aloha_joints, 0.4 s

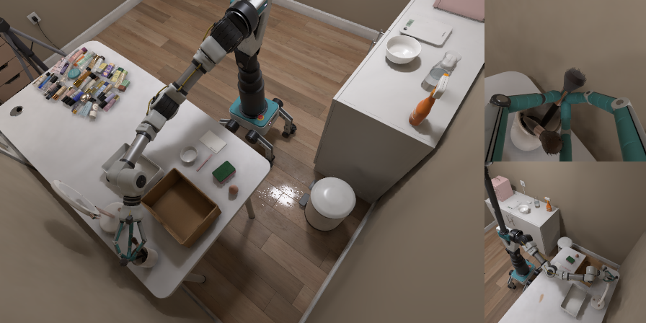R joints 148 122 -102 51 -123 39 -97, 208 -1100 71, 35 -78 -52, -92 -40 -2, 6, tips 0 -14 199, 6 4 198, -5 4 198. Torso joints 244. Base. Camera 707 -898 1048, -33 31 -89, 82 56 -11
[2.585, 2.126, -1.773, 0.885, -2.143, 0.682, -1.697, 0.03, 0.000, -0.014, 0.199, 0.006, 0.004, 0.198, -0.005, 0.004, 0.198, 0.244, 0.000, 0.000, 0.000]

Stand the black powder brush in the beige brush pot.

[2.587, 2.131, -1.781, 0.886, -2.138, 0.676, -1.699, 0.00, 0.000, 0.000, 0.194, 0.004, -0.005, 0.196, -0.001, -0.008, 0.194, 0.244, 0.000, 0.000, 0.000]
